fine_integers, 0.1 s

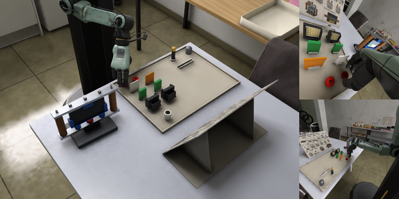R 367 196 807, 0 0 -100, 98 -18 0, 37, tips 19 28 148, 30 84 150, 8 84 149, -13 48 80. Base. Camera 1455 265 1778, -70 3 -71, 4 100 1
36676,19551,80704,24155,20067,-18,3683,1940,2817,14842,3047,8402,14956,807,8417,14937,-1335,4841,8011,0,0,0

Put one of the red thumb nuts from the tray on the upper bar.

36727,19523,79417,24158,20061,-26,3716,1954,2785,14847,3047,8414,14954,804,8365,14967,-1334,4850,8013,-13,-1,-1
